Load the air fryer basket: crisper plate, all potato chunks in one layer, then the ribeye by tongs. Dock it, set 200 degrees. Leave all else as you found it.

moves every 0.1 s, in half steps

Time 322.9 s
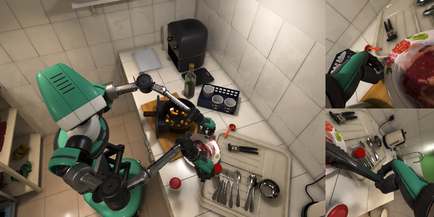C550 R544733345496593464599500488010t514533624i523557625m506559625r490543556l478542551e455689312 L564769425500600500401500490010t515465624i521441625m504440625r488440622l472438609e470705470

R511482563482494503500e526484570
R507476560482496503500e522484570
R506466544484498503500
R504452524484498503500 Lt501501501
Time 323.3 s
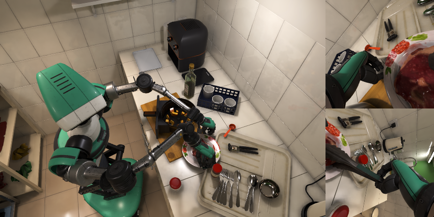C550 R546728356494588452600501491010t514533624i523557624m506559624r490543556l478542551e459686326 L564769425500600500401500490009t514465624i521441625m504440625r488440622l472438609e470705470

R500450504488500503500
R497456492492500501500
R497474490 Lt502501500
hold
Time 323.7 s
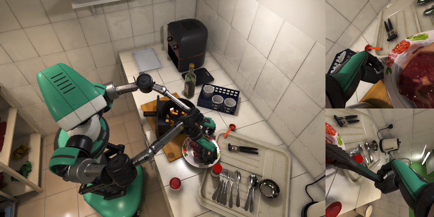C550 R546720355494584446600502491010t515533624i523557624m506559624r490543556l478542551e459683330 L564769425500600500401500490010t515466625i521441625m504440625r488440622l472438609e470705470

Lt501500500
hold
hold
hold
R498498500
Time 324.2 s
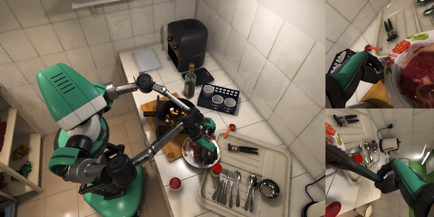C550 R546720355494584446600502491010t515533624i523557624m506559624r490543556l478542551e459683330 L564769425500600500401500490010t515466625i521441625m504440625r488440622l472438609e470705470

hold
hold
R500518494508498499500 Lt500500499
R499540484514496497500
R497552468516496495500
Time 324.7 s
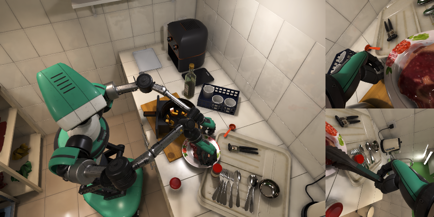C550 R546722355494586449600502492010t515533624i523557624m506559624r490543556l478542551e458685325 L564769426500600500401500490010t515466624i521441625m504440625r488440622l472438609e470705470

R495552458516496495500e485516437
R494552454516496497500 Lt500500501
R494552454516496497500
R497554466518496497500
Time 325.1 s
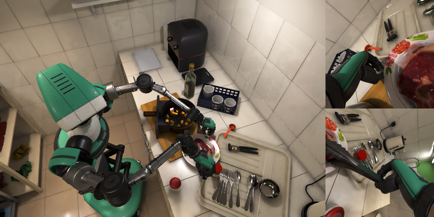C550 R545735345499591459600499495010t515533624i523557624m506559624r490543556l478542551e455689312 L564769425500600500401500490010t515466624i521441625m504440625r488440622l472438609e470705470

R499552482516496497500
R501534510510498497500
R503516532 Lt501501500
R503504532
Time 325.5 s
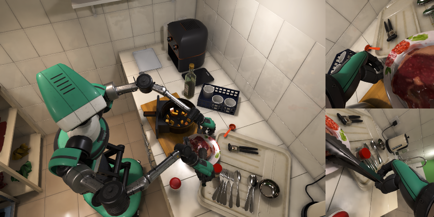C550 R546742344502594467600497496010t514532624i523557624m506559624r490543556l478542551e454693308 L564769425500600500401500490009t514465624i521441625m504440625r488440622l472438609e470705470

hold
R500500504
Lt502501500
hold
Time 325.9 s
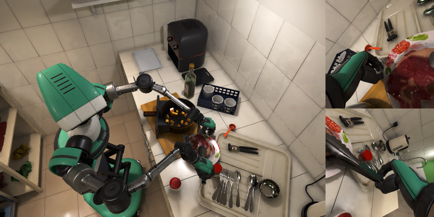C550 R546743347502594467600497497010t514532624i523557624m506559624r490543556l478542551e454693309 L564769425500600500401500490009t514465624i521441625m504440625r488440622l472438609e470705470

Lt502502501
R500502500502500500500
R497514484512500499500t505523491i498488495e488506477
R493528466522500496500e476514456
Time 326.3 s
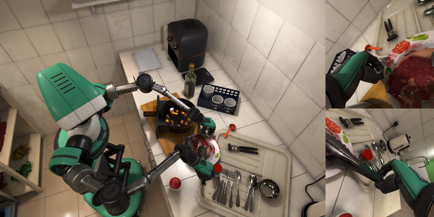C550 R546744345503596473600496496010t514532624i523557624m506559624r490543556l478542551e453694307 L564769426500600500401500490010t515466625i521441625m504440625r488440622l472438609e470705470

R492536452524500496500 Lt502501500
R492536452522498496500
R495524462516498497500
R498516474510498499500
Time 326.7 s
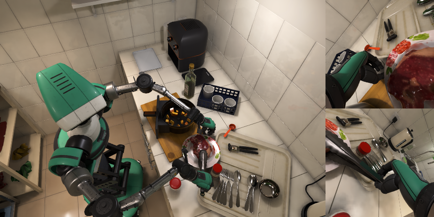C550 R545751337505599487600494497010t515533624i522557624m506558624r490543556l478542551e447699297 L564769425500600500401500490011t516467625i521441625m504440625r488440622l472438609e470705470

R499508488 Lt500499500
R500504498502500500500 Lt499499500
R501510518506500500500
R503518534510500499500
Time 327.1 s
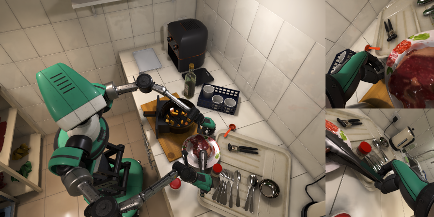C550 R545753337505599490600494497010t515532624i522557624m506558624r490543556l478542551e447701296 L564769425500600500401500490010t516466625i521441625m504440625r488440622l472438609e470705470

R504522546510500499500
R506518546508500497500
R504510530506500498500
R501502512
